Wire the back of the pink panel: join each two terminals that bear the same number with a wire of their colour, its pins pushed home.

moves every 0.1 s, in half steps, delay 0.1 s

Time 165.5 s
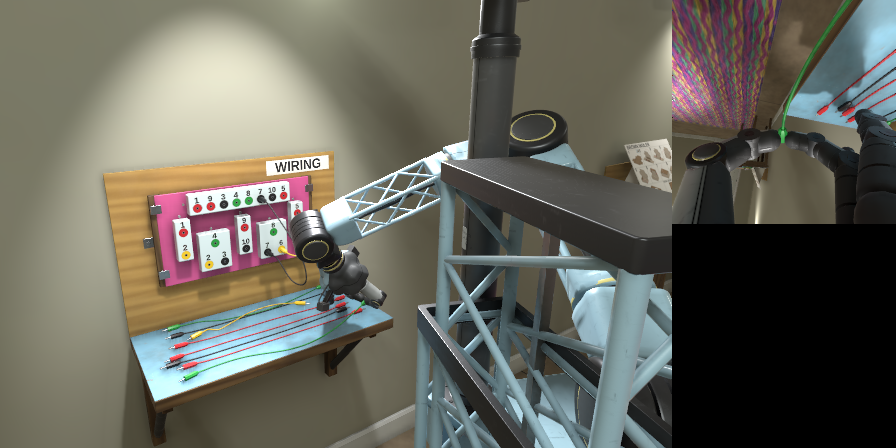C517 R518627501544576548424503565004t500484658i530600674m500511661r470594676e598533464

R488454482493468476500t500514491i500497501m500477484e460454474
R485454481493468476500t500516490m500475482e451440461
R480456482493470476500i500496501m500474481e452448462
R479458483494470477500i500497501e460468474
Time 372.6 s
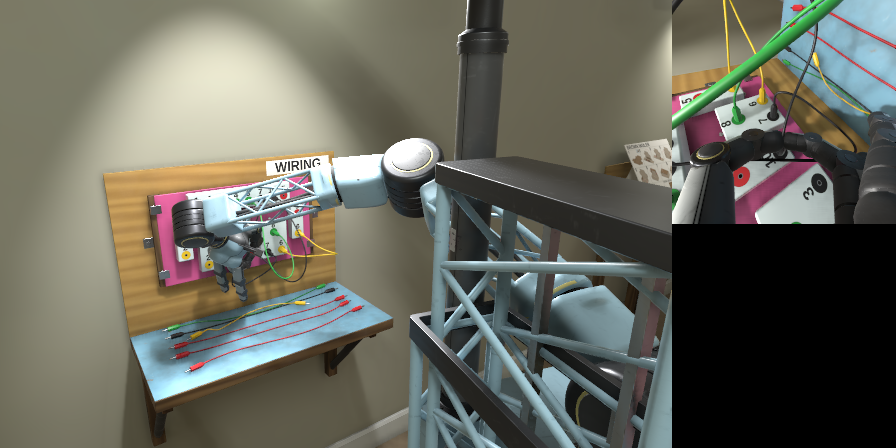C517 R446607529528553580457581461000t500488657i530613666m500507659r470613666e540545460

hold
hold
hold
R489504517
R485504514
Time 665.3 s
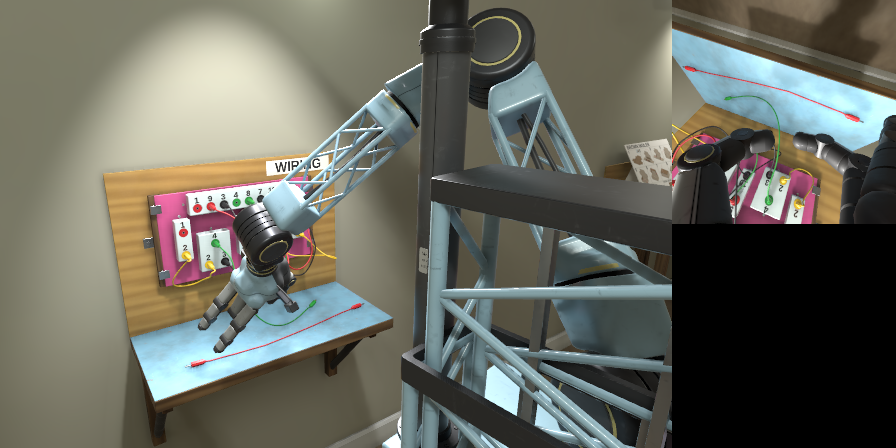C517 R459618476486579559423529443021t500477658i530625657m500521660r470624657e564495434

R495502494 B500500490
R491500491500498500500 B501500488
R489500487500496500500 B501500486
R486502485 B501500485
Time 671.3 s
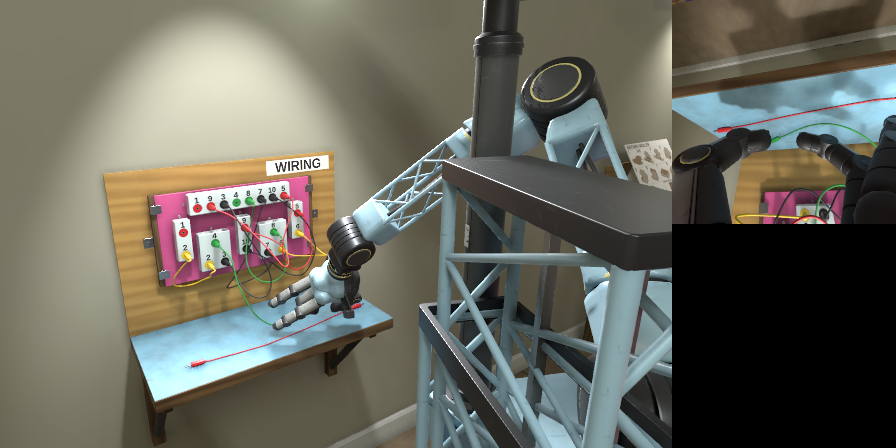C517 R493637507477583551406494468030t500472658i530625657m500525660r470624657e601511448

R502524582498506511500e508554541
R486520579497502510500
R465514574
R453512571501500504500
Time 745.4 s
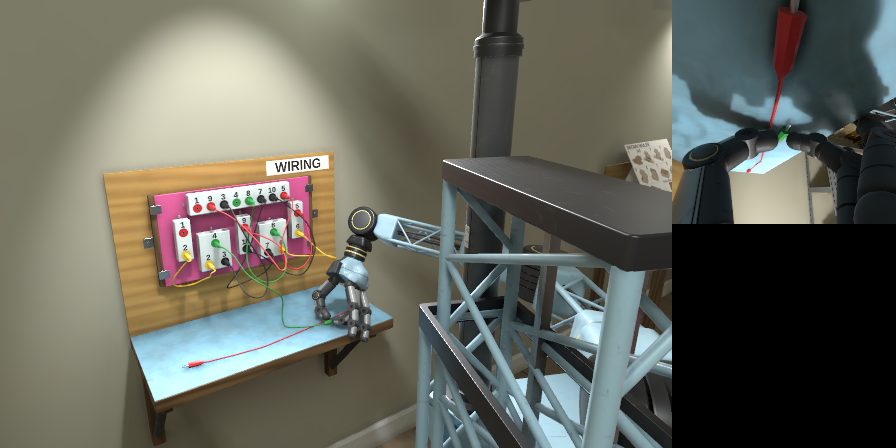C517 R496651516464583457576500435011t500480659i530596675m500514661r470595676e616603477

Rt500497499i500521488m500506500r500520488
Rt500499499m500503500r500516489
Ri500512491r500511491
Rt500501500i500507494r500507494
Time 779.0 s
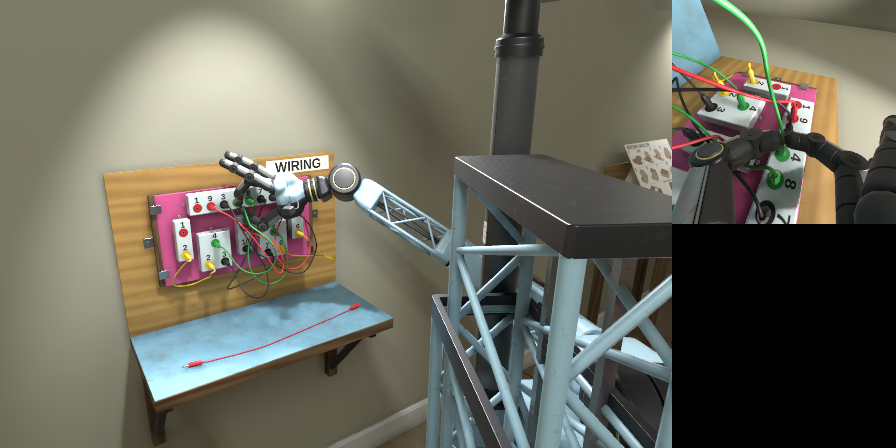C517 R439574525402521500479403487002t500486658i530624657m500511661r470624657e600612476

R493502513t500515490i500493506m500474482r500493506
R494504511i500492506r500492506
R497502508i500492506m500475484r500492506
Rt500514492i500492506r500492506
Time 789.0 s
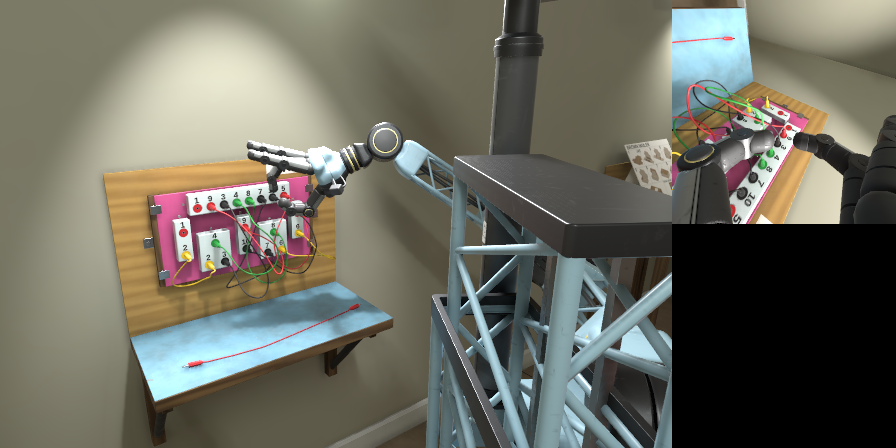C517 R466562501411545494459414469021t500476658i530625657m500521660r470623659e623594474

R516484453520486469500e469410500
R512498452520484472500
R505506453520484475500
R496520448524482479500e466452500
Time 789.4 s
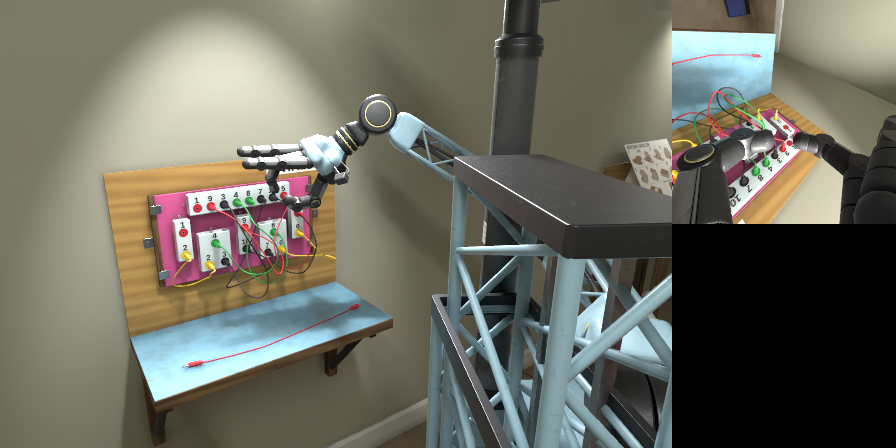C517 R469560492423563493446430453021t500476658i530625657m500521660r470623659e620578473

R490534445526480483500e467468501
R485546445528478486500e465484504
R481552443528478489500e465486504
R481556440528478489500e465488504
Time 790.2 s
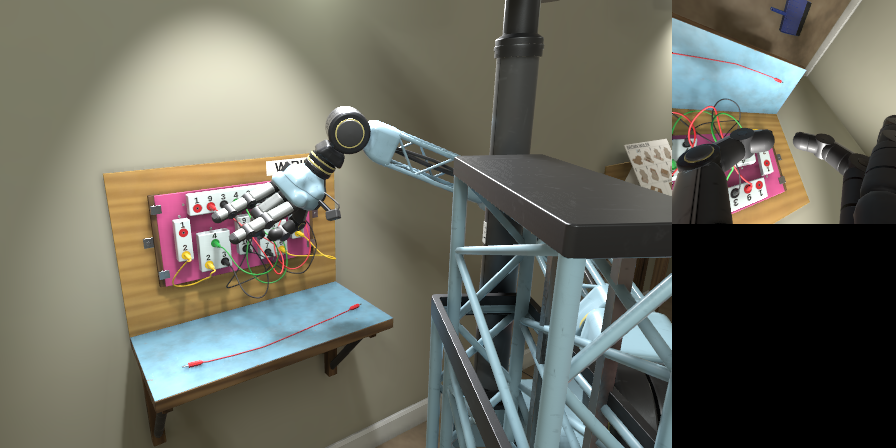C517 R463578470439579502454466418021t500476658i530625657m500521660r470623659e614570473

R465576470521476493500e449518511
R456588484517474494500e441536514
R448594493514474497500e438546514
R445600501510474499500e435556514
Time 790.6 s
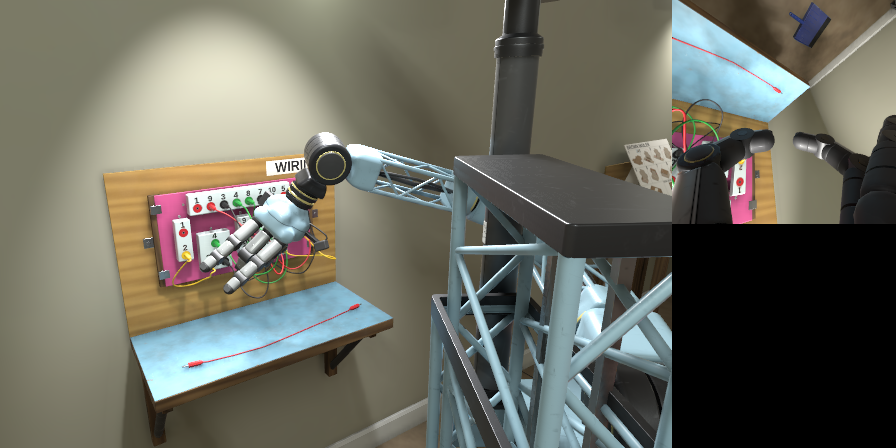C517 R455593463442582504468482407021t500476658i530625657m500521660r470623659e607572475

R445602504510472499500e435556511
R443600505510472499500e435554508
R446598511510474499500e432554505
R449592517510478499500e435552502
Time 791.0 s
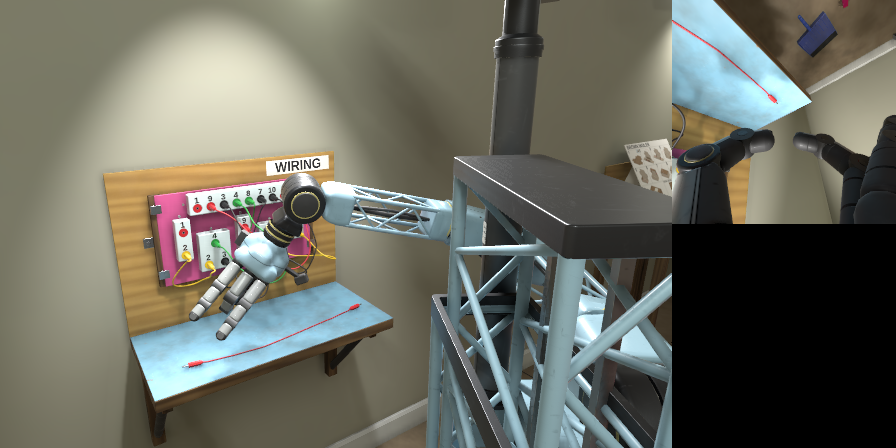C517 R444614463443582499487489401021t500476658i530625657m500521660r470623659e597584477

R452586519510480501500e439552501
R455578525508480503500e443546500
R455570528507482501500e443540497
R462568527506484500500e448542495
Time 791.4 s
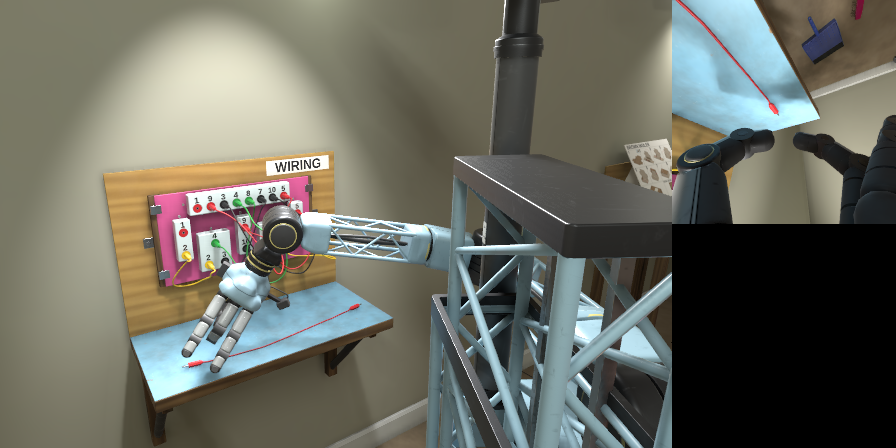C517 R433631467444583495503496400021t500476658i530625657m500521660r470623659e587594477

R467552524507486501500e453530495
R479538515504490501500e465524496
R487524510503496500500e470516496
R496510504501498501500e477506497
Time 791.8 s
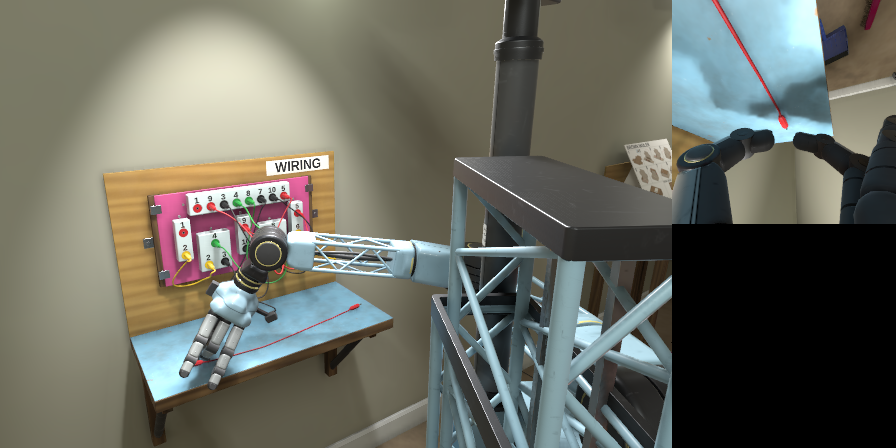C517 R426643472445583492513499401021t500476658i530625657m500521660r470623659e581601477

R500506500
hold
hold
hold
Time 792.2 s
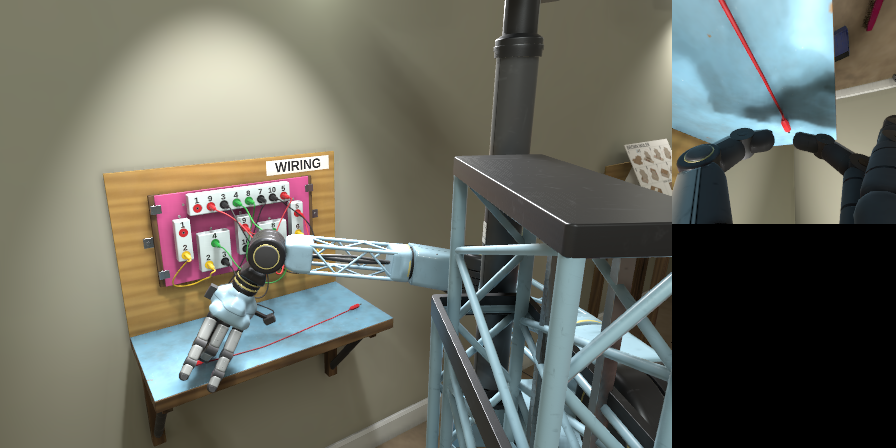C517 R425644473445583492514500401021t500476658i530625657m500521660r470623659e580602477

hold
R493506496
R484512493
R476522490
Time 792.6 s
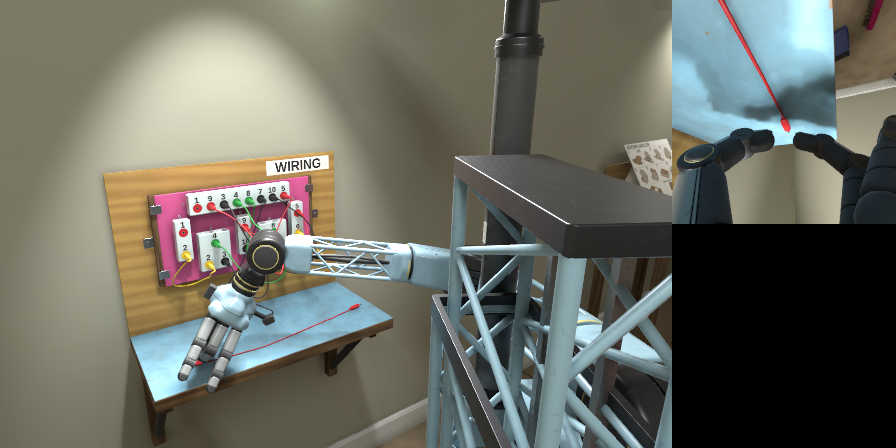C517 R424645472445583492514500401021t500476658i530625657m500521660r470623659e580602477

R476526490e458512494
R482528493e466516494
R493526496e475520494
R499518499
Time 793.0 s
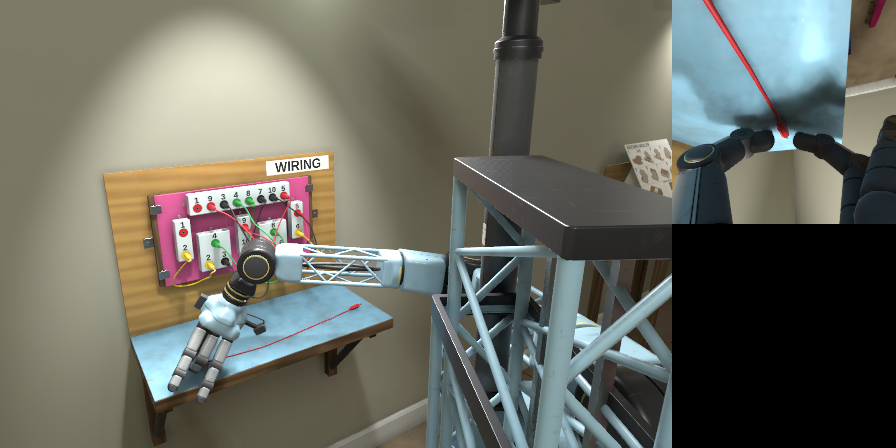C517 R419650471445583492514500401021t500476658i530625657m500521660r470623659e575604476

R501514499
hold
R503504500
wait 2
Rt500503500m500497500
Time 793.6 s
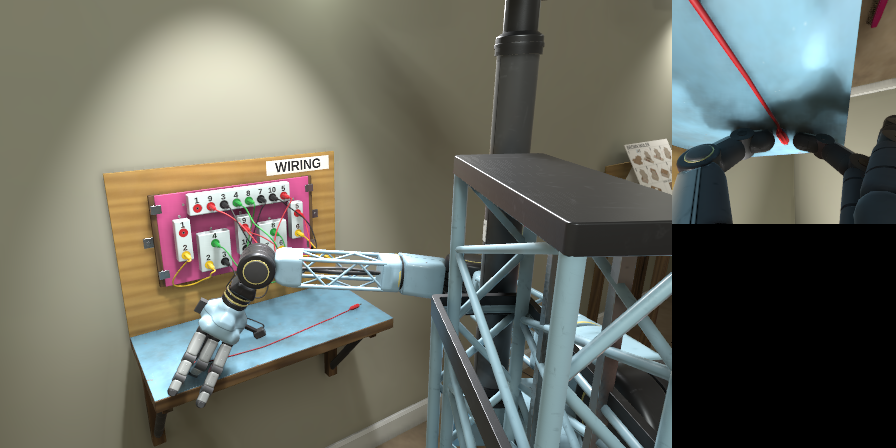C517 R419652471444583492514500401021t500476657i530625657m500521660r470623659e575606476

Rt500504500m500495500
hold
Rt500503501m500495501
Rt500503501m500496501
Rm500495500
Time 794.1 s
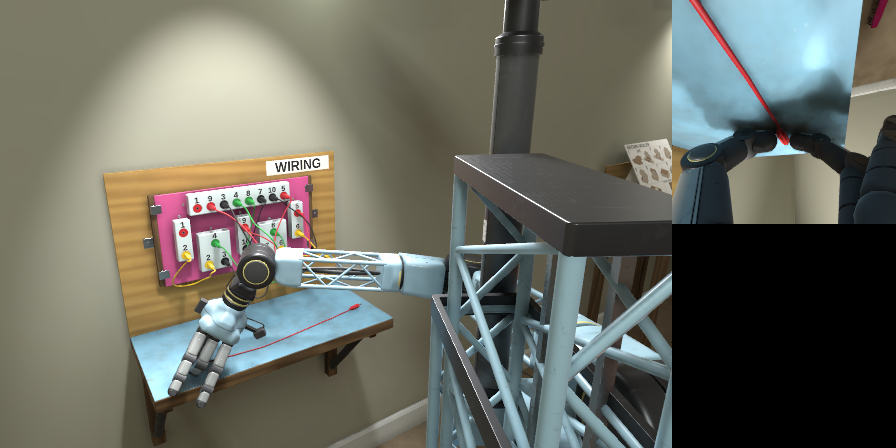C517 R419652471445583492514500401013t500480657i530625657m500516660r470623659e575606476

Rt500503500m500495500
Rt500504500m500495500
Rt500501499m500496498
Rt500507496i500496503m500488492r500498501
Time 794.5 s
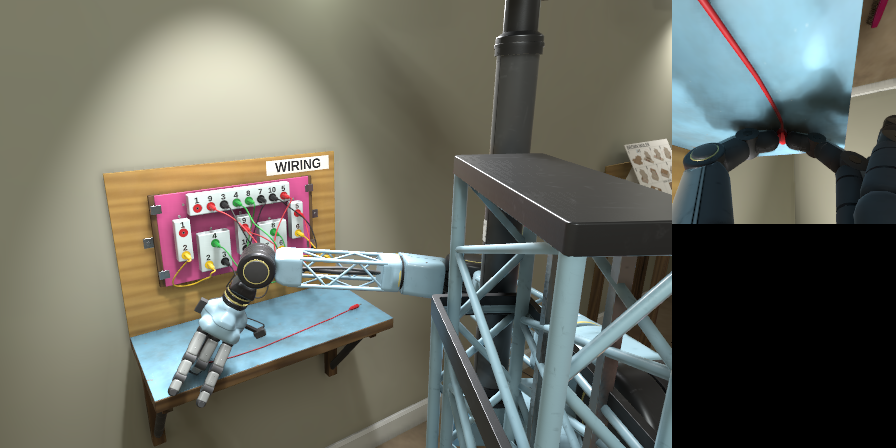C517 R419652471444583492514500401006t500482658i530625657m500512660r470623659e575606476

Rt500512493i500493506m500480486r500495504
Rt500514492i500492506m500478485r500492506
Rt500515491i500492506m500476484r500494505
Ri500492506r500496503
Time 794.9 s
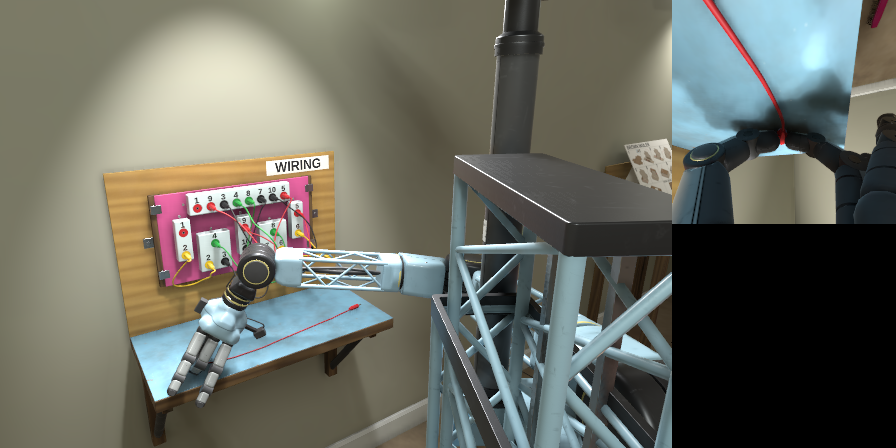C517 R419652471445583492514500401005t500483657i530619662m500511660r470614666e575606476

Ri500492505r500498501
Ri500492505r500498501
R501502499i500492505r500498501
R501500499i500492505r500495503
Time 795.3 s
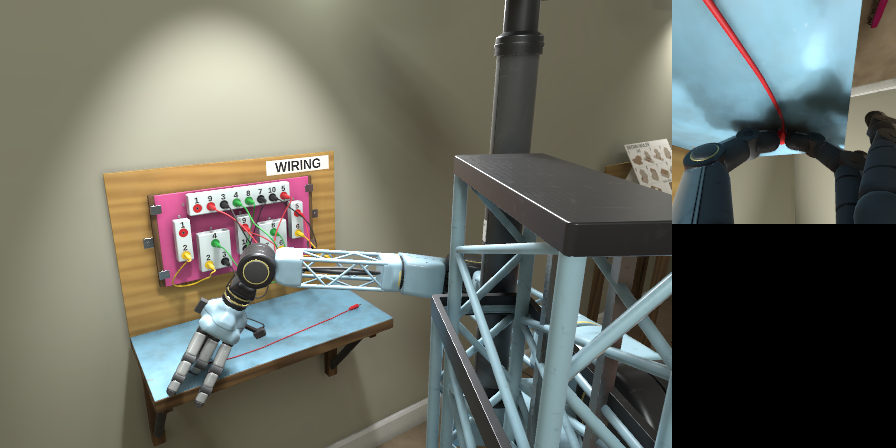C517 R419652471445583492514500401005t500483657i530609669m500511660r470609670e575606476

R501494499i500492505r500494503
R504484499t500514492i500492504m500478485r500495503
R507470501t500511494i500494503m500483489r500494503
R511460503t500507496i500495502m500488493r500493503e492482500
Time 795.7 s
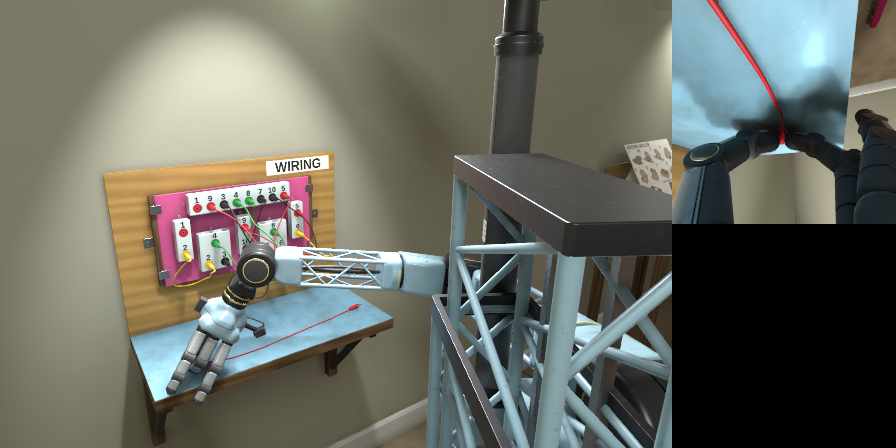C517 R419650471445583492514500401004t500483657i530599675m500511660r470603673e575605476

R513462504i500496502r500495502e492486500
R511472503i500497501r500496502
R507482501r500497501
hold
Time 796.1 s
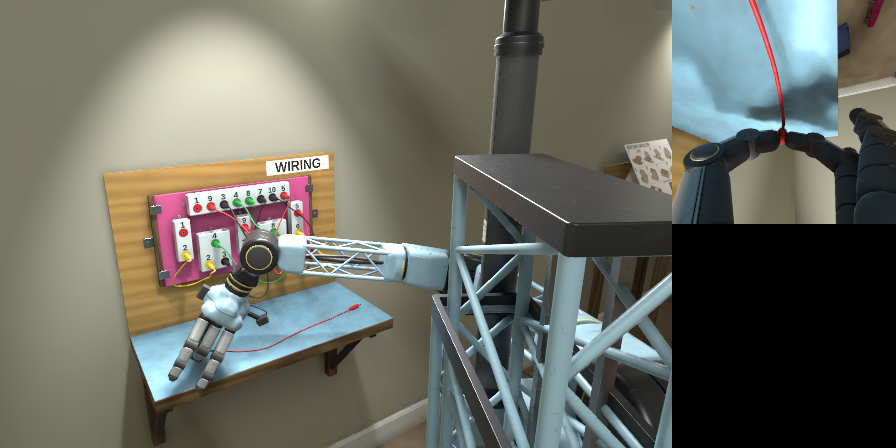C517 R421643471445583492514500401004t500483657i530594677m500511660r470597676e577601476

R503498500
hold
hold
Ri500501499
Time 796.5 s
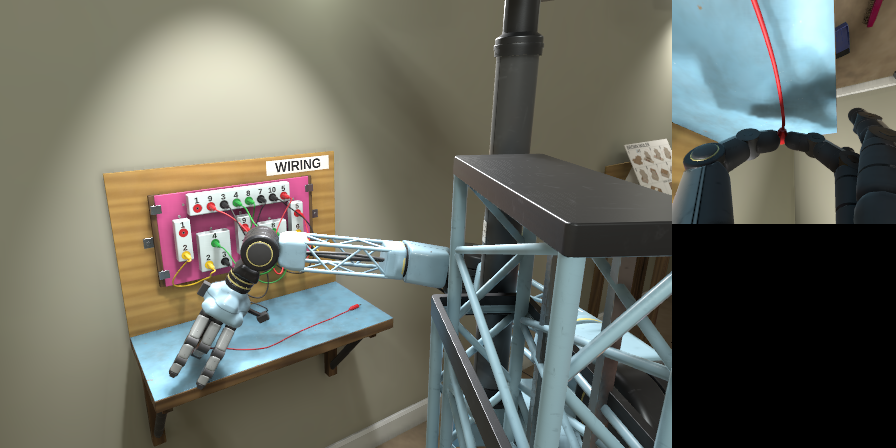C517 R422642471445583492514500401004t500483657i530593677m500511660r470594676e577600476

hold
R506502503 B500500501
R506502506500502500500 B500500503
R507500507 B500500506
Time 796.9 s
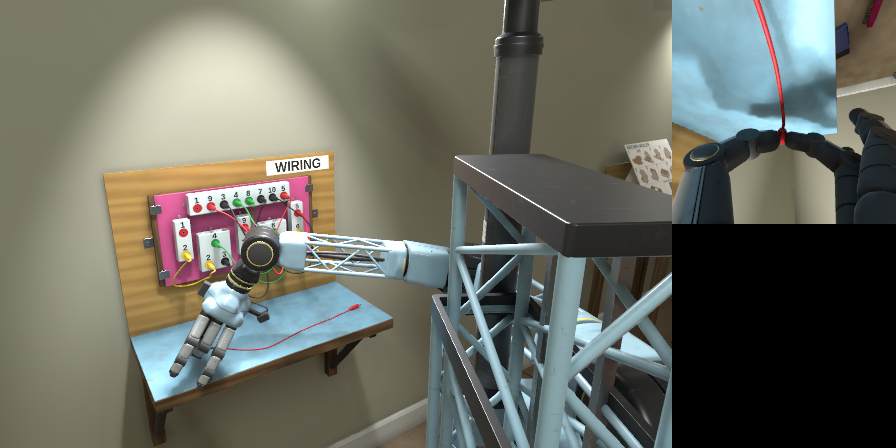C517 R422642472445583492514500401004t500483657i530594676m500511660r470594676e577600476

R507500507 B500500510
R510500510500502500500 B500500513
R514500514500504500500 B500500515
R521500522500504500500e500506500 B500500516
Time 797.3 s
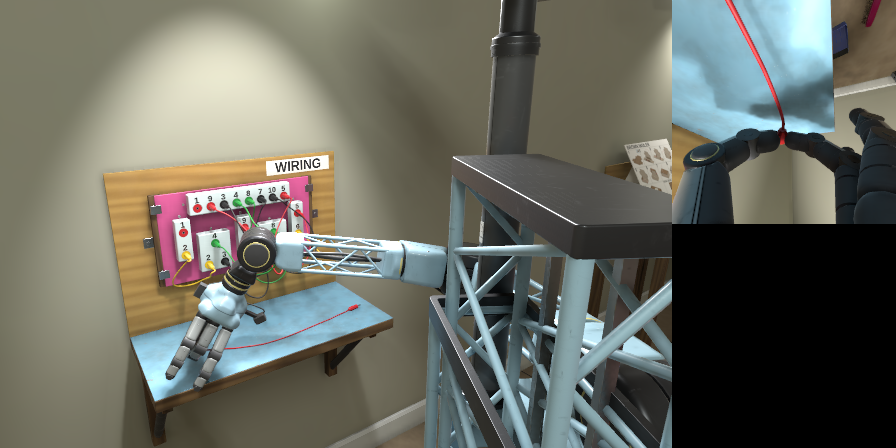C517 R420642469445583491515500401004t500483657i530594676m500511660r470594676e575600476

R524500529500506500500 B500500518
R527502533500506500500 B500500520
R529500536502506499500 B500500522
R532500538500508500500e515500503 B500500523
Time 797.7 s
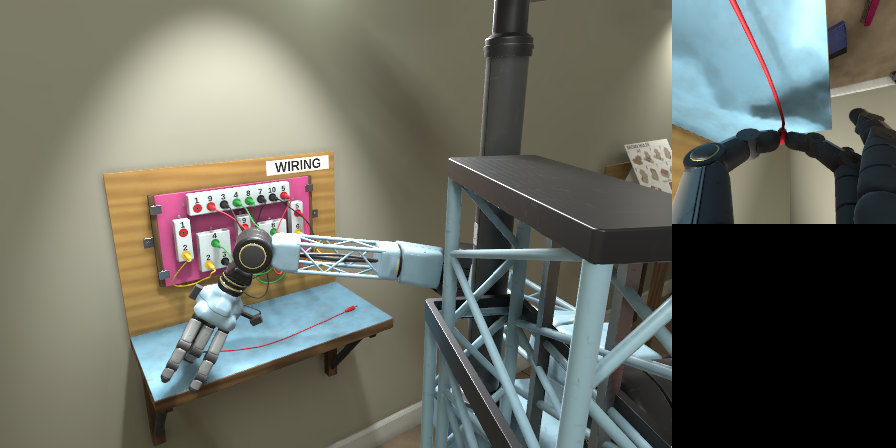C517 R418642467445583490517500401004t500483657i530594676m500511660r470594676e573600477

R534500542500508500500e520508502 B500500524
R537502547500508500500 B500500525
R538500549500508500500 B500500525
R540504550500510500500 B500500525
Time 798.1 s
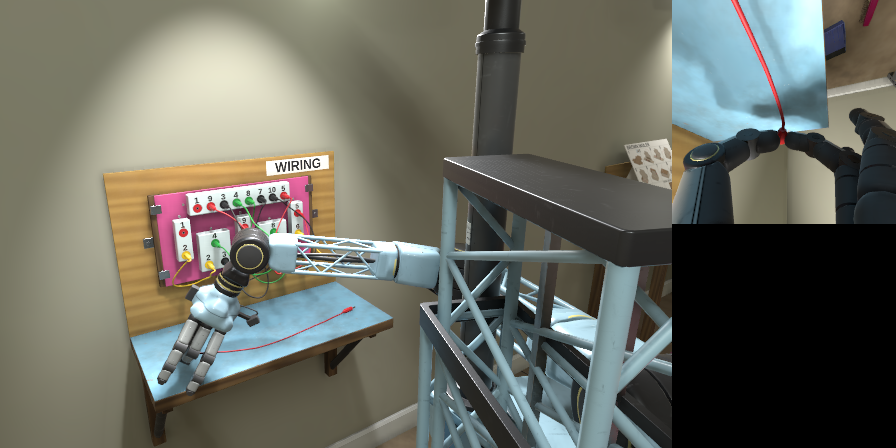C517 R417642465445583490518500402004t500483657i530594676m500511660r470594676e572601478

R540500553500510500500e525502504 B500500525
R541500552500510500500e522504504 B500500524
R540502553500510500500e527506504 B500500523
R540500553500510500500e527496504 B500500522
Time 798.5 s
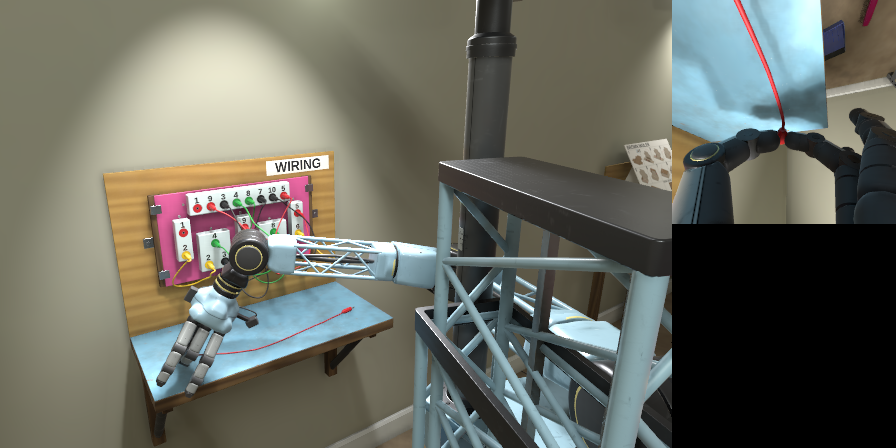C517 R417642465445583490518500402004t500483657i530594676m500511660r470594676e571601479

R538500547500508500500e521498504 B500500521
R536500546502508499500e523502503 B500500519
R535500545502508499500e520502502 B500500517
R532502542500508500500e515498503 B500500514
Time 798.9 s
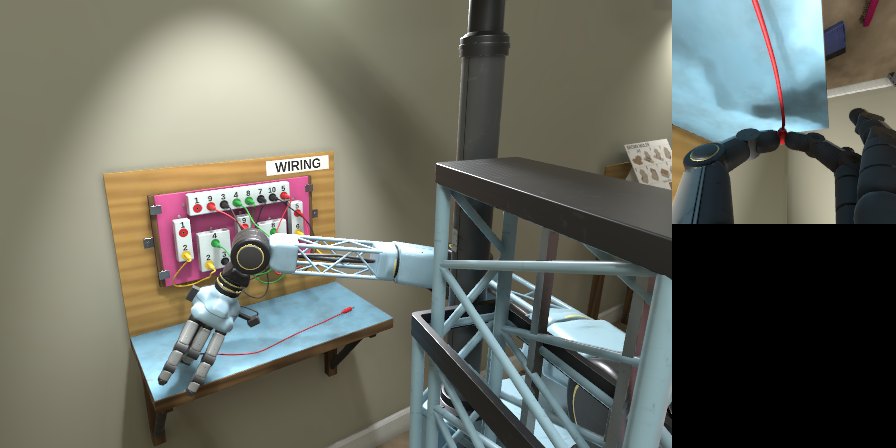C517 R418642466445583490518500402004t500483657i530594676m500511660r470594676e572602480

R529502537500508500500e513498502 B500500512
R527500533500506500500e510498502 B500500510
R521500527500504500500 B500500507
R518504522500504500500 B500500504
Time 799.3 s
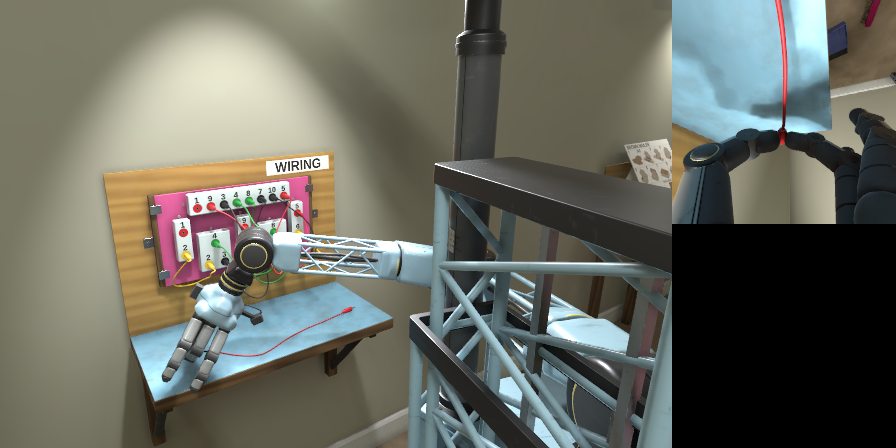C517 R419642468445583491516500401004t500483657i530594676m500511660r470594676e573602480

R516502519500504500500
R513498512
R509500509500502500500
R506500508
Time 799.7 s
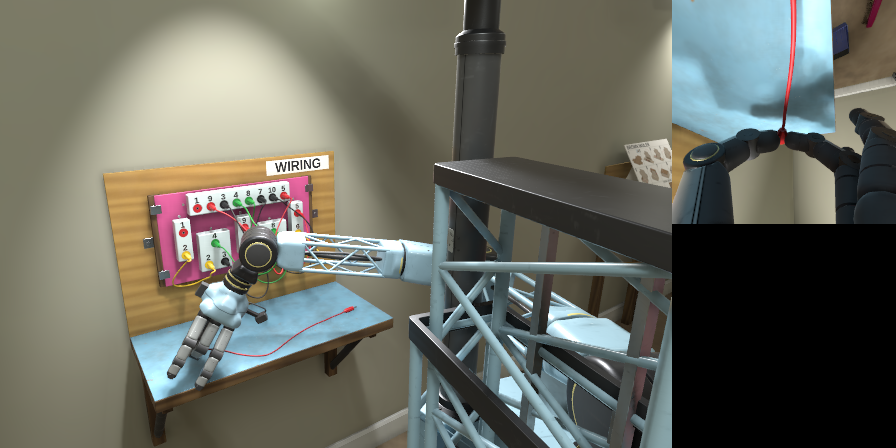C517 R421642470445583492515500401004t500483657i530594676m500511660r470594676e576601481

R504502504
hold
hold
R502500499
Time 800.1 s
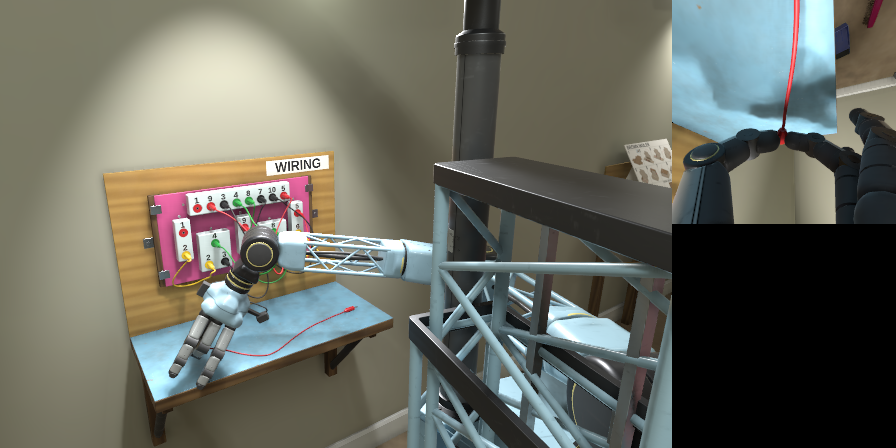C517 R422642471445583492514500401004t500483657i530594676m500511660r470594676e576601481

hold
hold
R503496501500504500500
R505488502498508501500
R505476502498514501500
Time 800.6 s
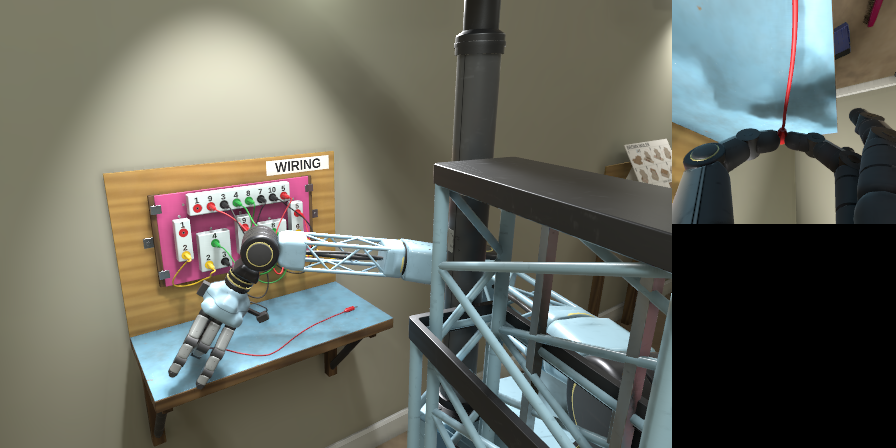C517 R422642471445583493512500401004t500483657i530594676m500511660r470594676e576601481

R508466503498518501500e491472500
R509452504496526500500t500508496m500487492e492464502
R513444507496532500500t500509495i500501500m500485490r500501500e488458499
R513436507496536500500t500511494m500483489e490446498
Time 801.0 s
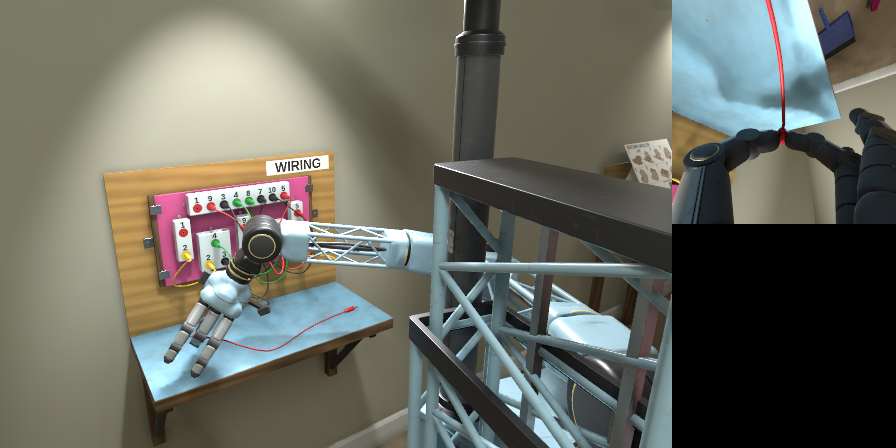C517 R423634472444583499497497400004t500483658i530594676m500511660r470594676e578596481

R512436505496538500500t500513493m500481487e485444496
R509436509494538501500t500514492m500478486e479446495
R504434512496538502500t500515490m500476483e474444493
R500438518496538500500e466442490
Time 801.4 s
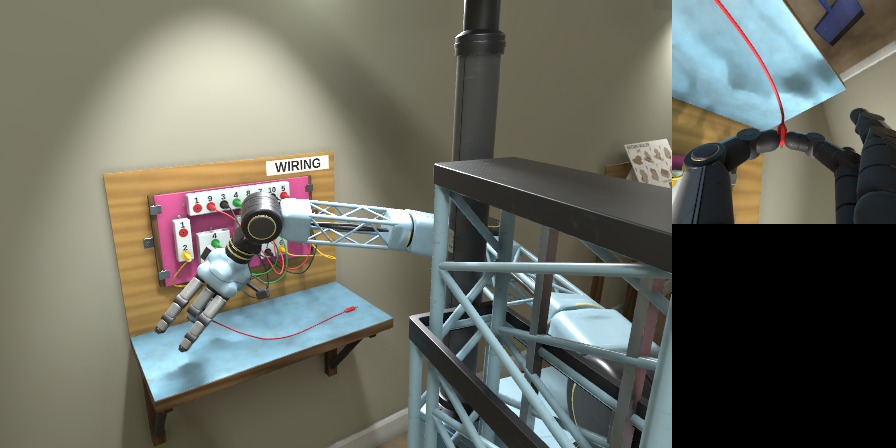C517 R425620474445583511471494405004t500483658i530595676m500511660r470595676e578585481

R496440522497538499500t500517490m500475483e455440487
R491442527497538499500e452440484
R488444526500538500500e448440481
R487444529500538500500e443444479
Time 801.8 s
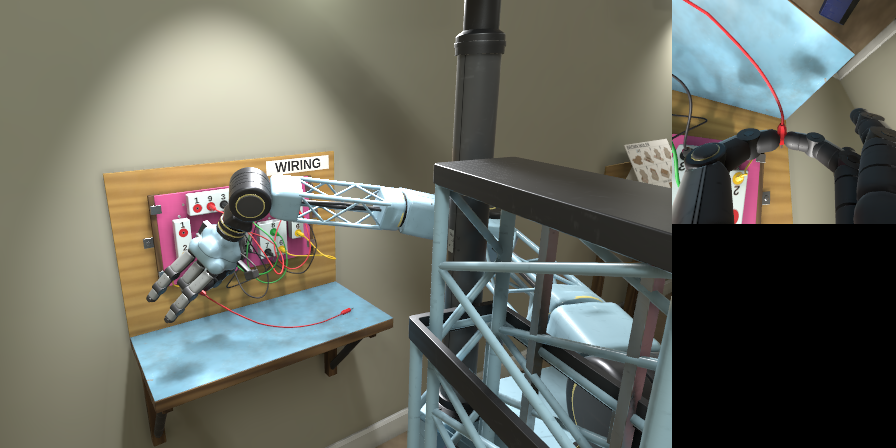C517 R423608479450583524446492416004t500483659i530595676m500510660r470595676e574574479

R487444529499538498500e439448477
R486446530497538499500e436450474
R487448531500536500500e435454472
R486454534500530500500
